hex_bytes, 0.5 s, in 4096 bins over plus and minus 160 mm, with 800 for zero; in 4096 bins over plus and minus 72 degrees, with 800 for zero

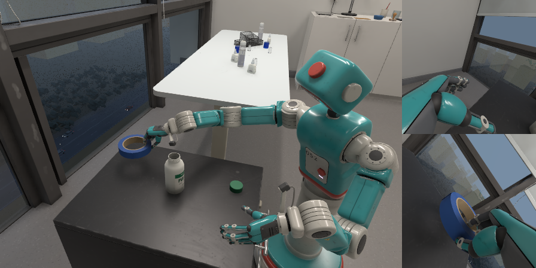R -163 511 730, -39 92 4, -91 -39 9, 7, tips 10 19 82, 11 42 83, 4 29 42, -7 28 37, -14 27 34. L 89 444 368, -70 35 62, 66 0 75, 63, tips 10 8 81, 14 -69 82, 3 -70 83, -8 -70 80, -19 -69 68. Camera 591, 2 53 85, 100 -4 0

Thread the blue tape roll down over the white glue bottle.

9996B93CB804860718FFF800800800800800800800800800800800800800800800800800800800800800000800800800800800800800800800800800800800800800
